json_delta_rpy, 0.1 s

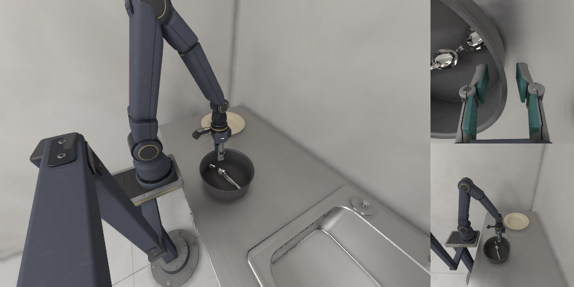R 371 10 51, -2 -5 -100, 17 98 -5, 36. Camera 149 -385 505, 35 67 -65, 89 -46 0

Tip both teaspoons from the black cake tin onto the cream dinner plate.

{"arm": {"position": {"x": 0.2, "y": -0.1, "z": -0.8}}}
